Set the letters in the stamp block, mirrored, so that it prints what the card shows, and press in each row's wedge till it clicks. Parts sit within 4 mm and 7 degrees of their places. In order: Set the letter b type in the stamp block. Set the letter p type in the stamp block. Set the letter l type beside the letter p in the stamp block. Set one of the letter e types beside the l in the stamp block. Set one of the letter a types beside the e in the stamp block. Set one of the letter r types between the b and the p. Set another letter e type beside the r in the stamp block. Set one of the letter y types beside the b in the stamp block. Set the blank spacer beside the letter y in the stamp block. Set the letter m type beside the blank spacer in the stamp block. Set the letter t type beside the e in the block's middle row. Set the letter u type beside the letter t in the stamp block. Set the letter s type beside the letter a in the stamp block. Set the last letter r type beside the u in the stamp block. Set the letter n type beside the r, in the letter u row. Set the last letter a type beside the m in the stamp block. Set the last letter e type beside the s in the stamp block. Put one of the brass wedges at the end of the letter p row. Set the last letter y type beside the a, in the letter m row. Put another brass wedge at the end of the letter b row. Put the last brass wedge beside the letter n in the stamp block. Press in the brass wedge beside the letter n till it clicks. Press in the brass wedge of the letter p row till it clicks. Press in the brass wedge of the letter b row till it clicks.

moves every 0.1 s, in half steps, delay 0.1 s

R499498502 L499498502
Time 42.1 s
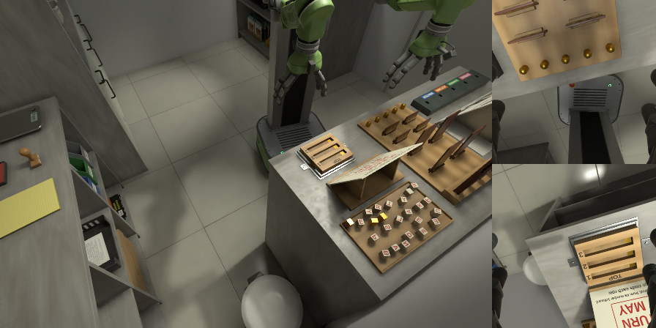C554 R535633419500600500597500524126t518426647i518574647m482574647r482426647e527596492 L628633436500600500403500476126t518574647i518426647m482426647r482574647e622592510

B502499498
B506495493
B513489486
B520483479
B526477472
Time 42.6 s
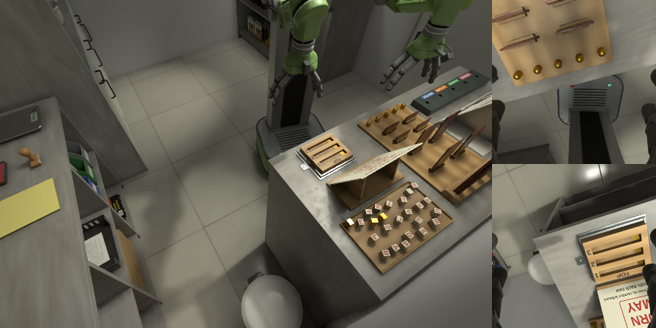C554 R530632417500600500598501521126t518426647i518574647m482574647r482426647e524596489 L623633431499600500402499479126t518574647i518426647m482426647r482574647e619592505

B531472466
B537468461
B541465456
B544461452
B546458448
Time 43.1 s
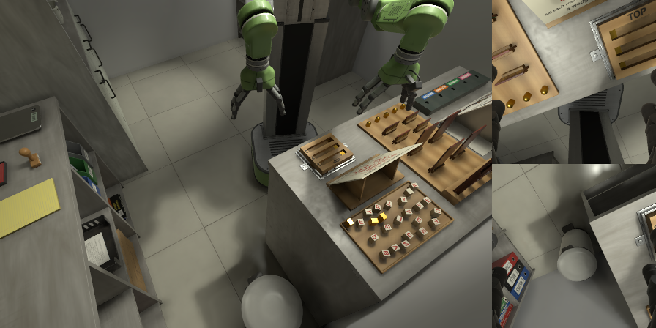C554 R497633400500600500600500507126t518426647i518574647m482574647r482426647e504596475 L591633400500600500400500493126t518574647i518426647m482426647r482574647e600592477

L498498504 B549455445
B550454443
B552453443
R498500504 B552453443
B551454444
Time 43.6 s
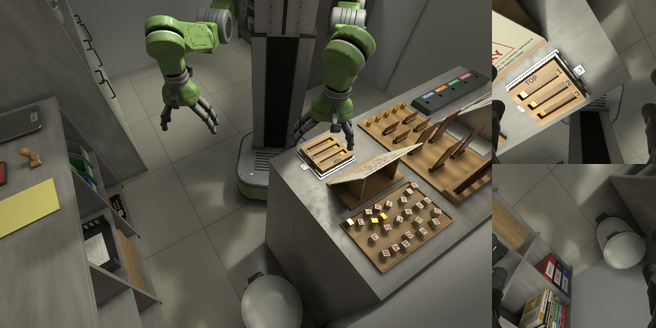C554 R446633387500600500599500486126t518426647i518574647m482574647r482426647e469596459 L538633367500600500401500514126t518574647i518426647m482426647r482574647e564592441

B549455445
B547457447
B544460450
B541464455
B537468460
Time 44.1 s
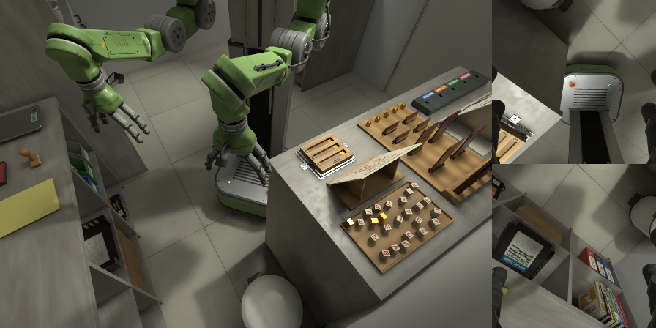C554 R396633385500600500594500466126t518426647i518574647m482574647r482426647e433596450 L482633347500600500406500534126t518574647i518426647m482426647r482574647e522592414

B532472465
B526477471
B521483478
B514489485
B507493492
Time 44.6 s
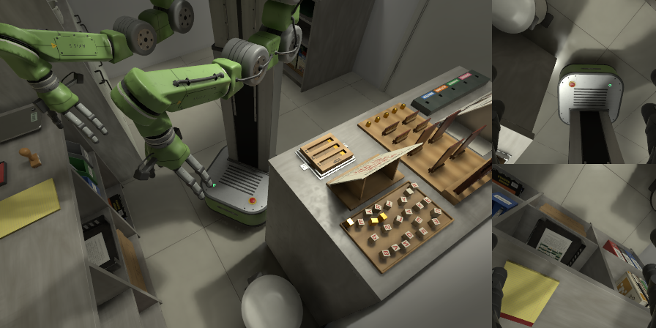C554 R368633388501600500590500456126t518426647i518574647m482574647r482426647e410596449 L449633340501600500410500544126t518574647i518426647m482426647r482574647e494592401

hold
hold
hold
hold
hold
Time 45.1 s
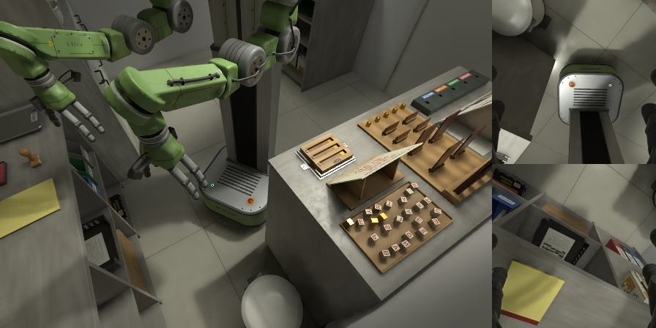C554 R367633388500600500589500455126t518426647i518574647m482574647r482426647e407596449 L448633340500600500411500545126t518574647i518426647m482426647r482574647e491592400

hold
hold
hold
hold
hold
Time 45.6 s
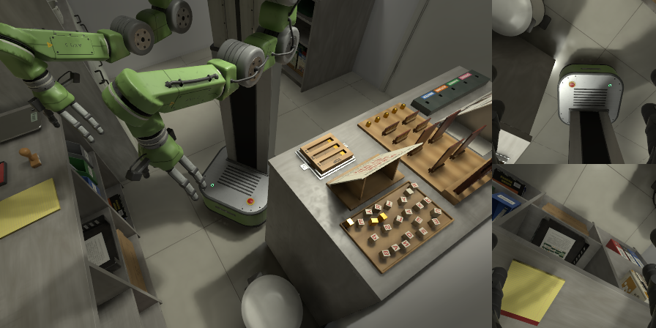C554 R366633388500600500589500455126t518426647i518574647m482574647r482426647e407596449 L447633340500600500411500545126t518574647i518426647m482426647r482574647e491592400

L504502500499500498500
L507504497498498496500
L513508494497496493500
L519512494493494490500
L525514491492492488500
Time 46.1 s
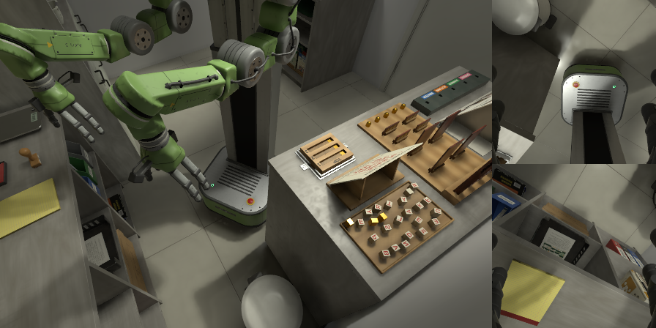C554 R366633388500600500589500455126t518426647i518574647m482574647r482426647e407596448 L449635339504600498410504543126t518574647i518426647m482426647r482574647e491592400

L530516489491490484500
L535520486489488481500
L542522486487488477500
L545520484484488474500
L551518481483488472500e497520503
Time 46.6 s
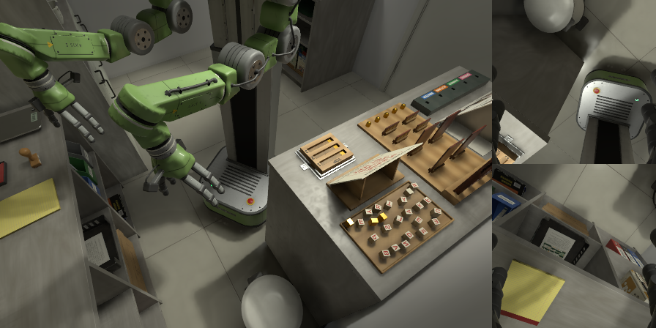C554 R366633388500600500589500455126t518426647i518574647m482574647r482426647e407596449 L459640334522597490408524532126t518574647i518426647m482426647r482574647e491595401

Re499500498 L555514482480486470500e497524503
L560510482476486467500
L563506480475486463500
L566502481472486462500
L564492482468488459500
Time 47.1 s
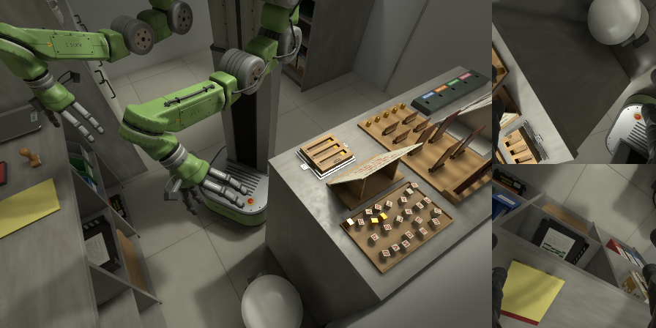C554 R366633388500600500589500455126t518426647i518574647m482574647r482426647e407596449 L476643328552582476418556512126t518574647i518426647m482426647r482574647e491600403

L562484483465490457500
L559474484462492454500
L552464488461496452500
L545454493458500451500
L533444496453504449500
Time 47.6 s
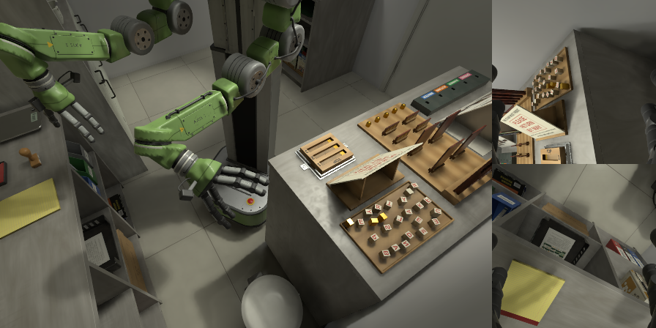C554 R366633388500600500589500455126t518426647i518574647m482574647r482426647e407596449 L492635323581542459448583482126t518574647i518426647m482426647r482574647e492606407

L517434499449508446500
L498422501448516444500
L471410504445526441500
L438396508440538435500
L401394514443550432500
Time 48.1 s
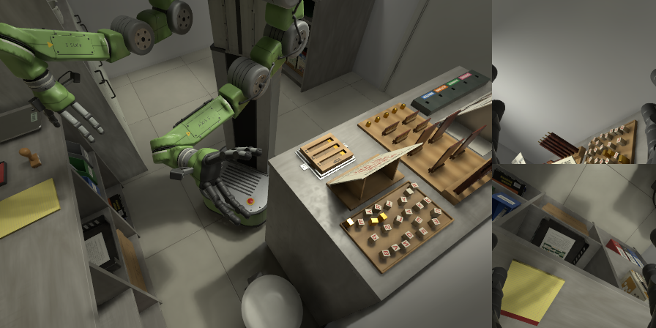C554 R366633388500600500589500455126t518426647i518574647m482574647r482426647e407596448 L491612322577474442485582444126t518574647i518426647m482426647r482574647e495612412

L372406518453558436500
L359426518465562441500
L357446519475560445500
L361468519488558448500
L363490518497556451500
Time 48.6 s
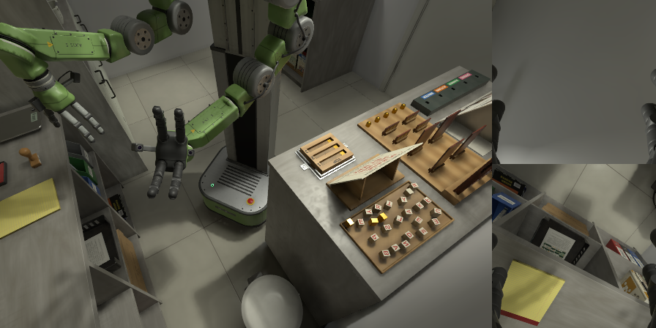C554 R366633388500600500589500455126t518426647i518574647m482574647r482426647e407596448 L453590326513426435488564424126t518574647i518426647m482426647r482574647e499616418

L367510521504552450500
L373528525510550449500
L383548527516546449500
L397568525521538449500
L411584523526532446500
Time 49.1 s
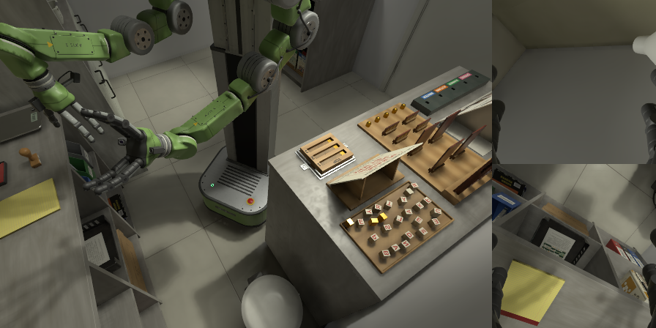C554 R366633388500600500589500455126t518426647i518574647m482574647r482426647e407596448 L416598333451440437488576437126t518574647i518426647m482426647r482574647e502613421

L428598521530526445500
L449608519531518442500
L469618514529508438500
L492620506525496438500
L518614496518486437500
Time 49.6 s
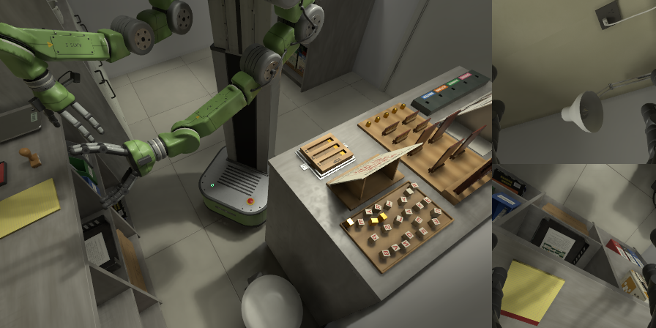C554 R366633388500600500589500455126t518426647i518574647m482574647r482426647e407596448 L401629337423492437524588459126t518574647i518426647m482426647r482574647e504609424

L541594484505474438500e527634525
L560564468493464442500
L587548454485450437500e518598520
L621542447482432427500e514574516
L649530450487418431500e510558513
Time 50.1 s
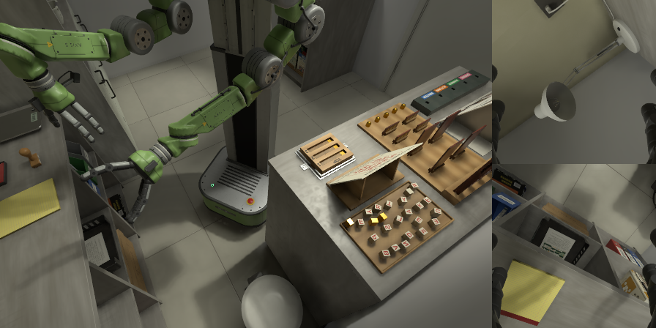C554 R366633388500600500589500455126t518426647i518574647m482574647r482426647e407596448 L410637329440507420556575465126t518574647i518426647m482426647r482574647e506613425

L665510458495412450500
L651488475503422481500
L631482489506432504500
L620498503513436509500
L616516518522440510500e494482496
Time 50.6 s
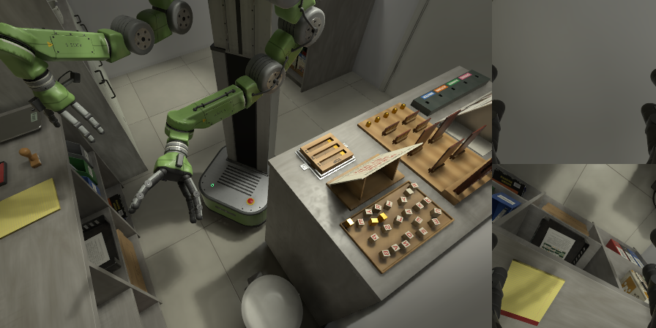C554 R366633388500600500589500455126t518426647i518574647m482574647r482426647e407596448 L449638320504517402581558513126t518574647i518426647m482426647r482574647e508619427

L605526534529444507500e497524497
L595530545535448504500
L583528552541454499500
L580522560542458496500e502538499
L569518561540464495500
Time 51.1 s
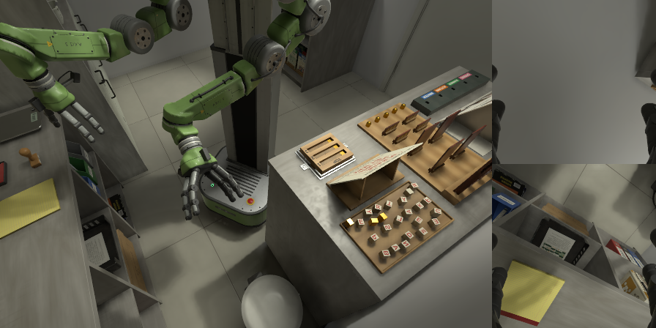C554 R366633388500600500589500455126t518426647i518574647m482574647r482426647e407595449 L475646331544543421562549561126t518574647i518426647m482426647r482574647e507604426

L563508557552468490500
L555490548564476491500
L550488539574484493500
L545478526582490496500
L542470514589498503500
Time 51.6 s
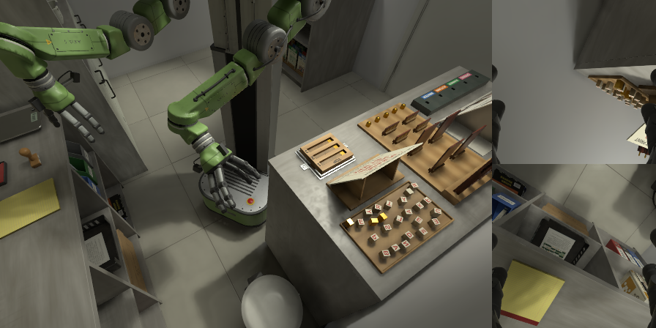C554 R366633388500600500589500455126t518426647i518574647m482574647r482426647e408593449 L489654343561557445542535583126t518574647i518426647m482426647r482574647e507593426

L542464501592508515500
Re493538490 L543454494591520531500e477470453
L548448494586528545500
L550444493583534548500
Re498512496 L548438489582538551500e510490489
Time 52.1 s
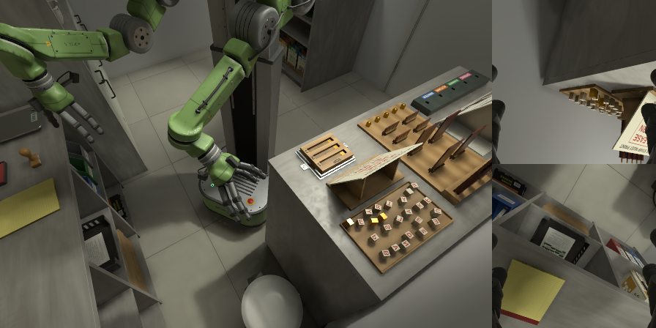C554 R366633388500600500589500455126t518426647i518574647m482574647r482426647e407595449 L495657340560574468529517594126t518574647i518426647m482426647r482574647e500576415

L548436489580542551500e505504487
L548432489582546555500e502514486
L553424482584550561500e503512483
L553416491585558562500e562556588
L557412496585564567500e579562627
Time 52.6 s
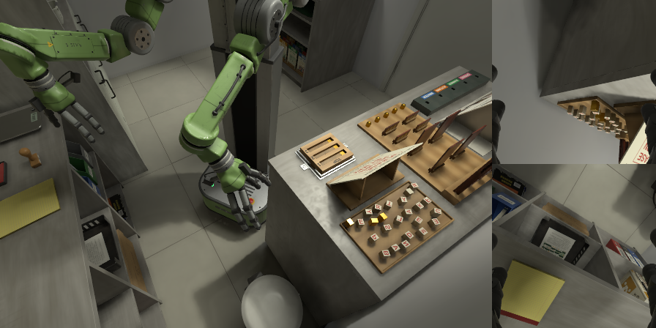C554 R366633388500600500589500455126t518426647i518574647m482574647r482426647e407596448 L499657335552580471523519595126t518574647i518426647m482426647r482574647e502572412

L566404490586566573500
L572398485586568578500e592562616
L576394479585570582500e591562604
L579390480590572578500e576550586
L575386477594574576500e570544576
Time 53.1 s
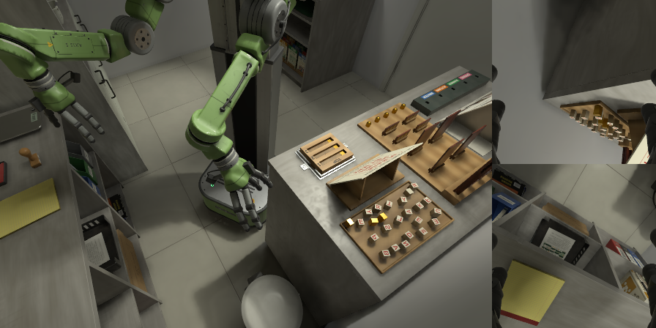C554 R367633388500600500589500455126t518426647i518574647m482574647r482426647e407596449 L500657334548581466524525594126t518574647i518426647m482426647r482574647e505574416

L578386473595574578500e570544578
L578384474e570544578
L581382475594574581500e571544580
Le571544580
Le558536561
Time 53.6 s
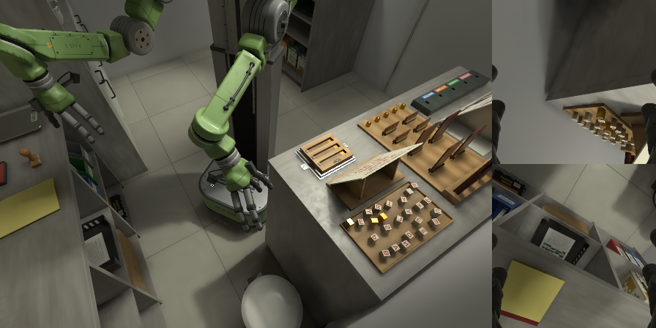C554 R366633388500600500589500455126t518426647i518574647m482574647r482426647e407596448 L501657333544582463524529593126t518574647i518426647m482426647r482574647e507575418

L571388481601576568500e552532551
Le552532551
Le552532551
L570388479e552532551
Le553532553
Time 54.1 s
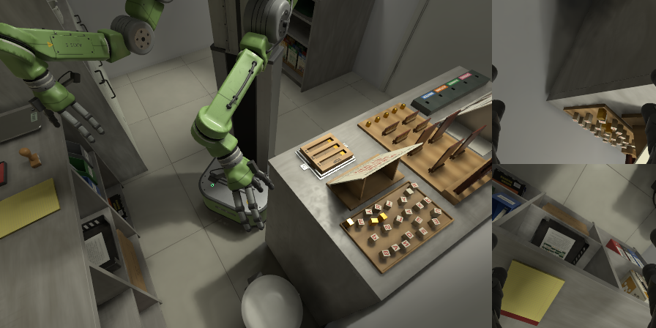C554 R366633388500600500589500455126t518426647i518574647m482574647r482426647e407596448 L501657333544582463524529593126t518574647i518426647m482426647r482574647e507576420

Le562534617
Le562536617
L499494494495500502500
L495486478485498505500e502514504
L485476452471498509500e504534509
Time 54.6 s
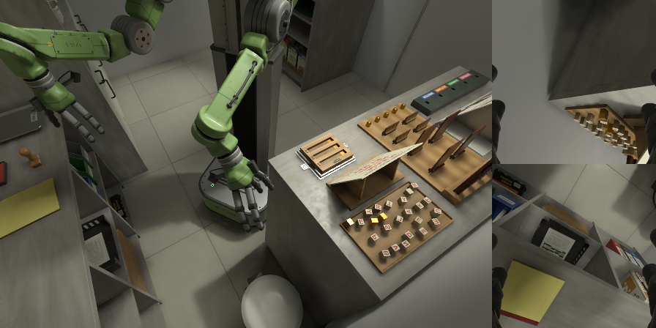C554 R366633388500600500589500455126t518426647i518574647m482574647r482426647e407596449 L501656332543581460523533592126t518574647i518426647m482426647r482574647e508576420

L474462422454500514500e503540507
Re500494500 L464444400441502520500
L455428391435506525500
L449414391433512526500
L445406398436516523500
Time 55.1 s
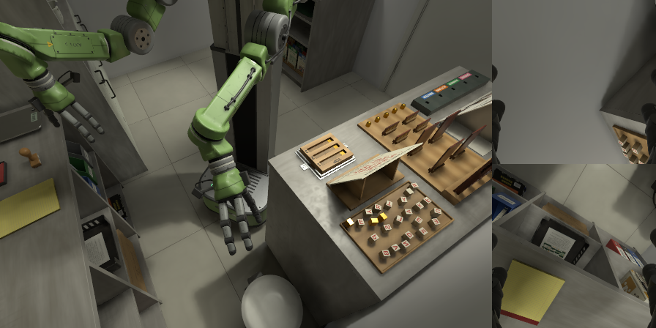C554 R366633388500600500589500455126t518426647i518574647m482574647r482426647e407596448 L491641306530559425515575565126t518574647i518426647m482426647r482574647e508584420

L444402411440520514500
L448402425445522505500
L455404439449522499500
L459402453450520496500
L462400465451518494500
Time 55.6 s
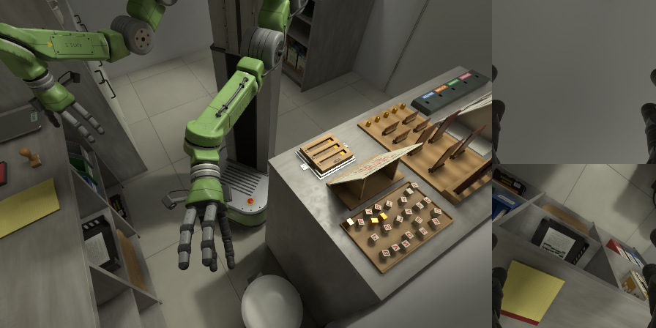C554 R366633388500600500589500455126t518426647i518574647m482574647r482426647e407596448 L476614284510515402516597517126t518574647i518426647m482426647r482574647e505591414

L464396474450516492500
L467394486448516493500
L470394501446514492500
L459400512448516491500e493526479
L442410522451524489500e490516478
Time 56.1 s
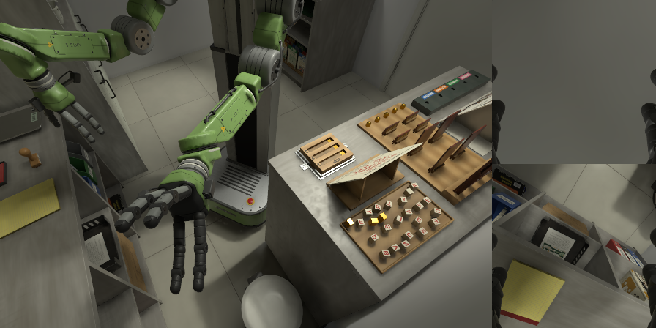C554 R366633388500600500589500455126t518426647i518574647m482574647r482426647e407596449 L466585280496469405522592469126t518574647i518426647m482426647r482574647e503601409

L423442524464534483500e494512481
L406484521485542476500e495508485
L417534507510536474500
L446576487532520474500
L473610475550508475500
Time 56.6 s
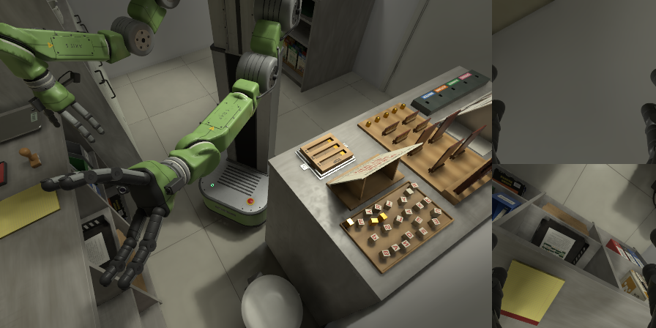C554 R366633388500600500589500455126t518426647i518574647m482574647r482426647e407597448 L445580283463461416524584451126t518574647i518426647m482426647r482574647e501603405

L490632478564504476500
L515638489572498479500
L547632503573492478500e511492504
L580616517573488478500e515494504
L603598533572484479500e518488505
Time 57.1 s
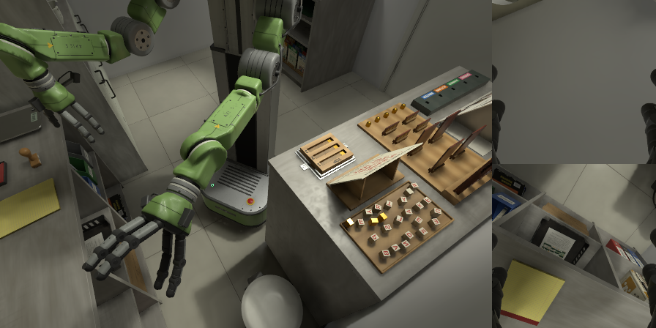C554 R366633388500600500589500455126t518426647i518574647m482574647r482426647e407597448 L449618279462524411542590506126t518574647i518426647m482426647r482574647e503601406

L617578546566482477500e518484505
L625562558564482476500e518484505
L624548571559482475500
L625536582557482476500
L615526595557484476500
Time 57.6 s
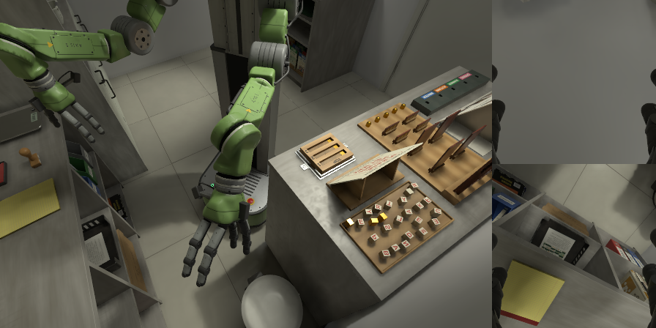C554 R367633388500600500589500455126t518426647i518574647m482574647r482426647e407596449 L482637295486576437552560560126t518574647i518426647m482426647r482574647e508598409

L604518609560486477500
L587514614560488482500
L569508614557490485500e505478498
L545504596549494487500
L526502567535496491500
